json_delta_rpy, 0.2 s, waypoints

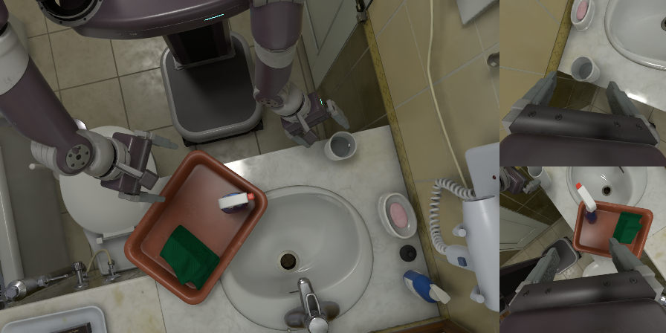R 433 -96 332, 18 40 -90, 90 -45 -2, 94. L 409 266 168, 40 52 -75, 17 -85 -50, 94. Camera 521 62 1078, -8 1 -100, 23 97 -1

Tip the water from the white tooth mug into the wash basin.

{"right": {"position": {"x": -0.3, "y": 0.1, "z": 0.0}, "rotation": {"roll": 0.1, "pitch": 0.0, "yaw": 0.0}}, "left": {"position": {"x": 4.9, "y": -2.7, "z": -13.4}, "rotation": {"roll": -3.9, "pitch": -9.1, "yaw": 14.4}}}
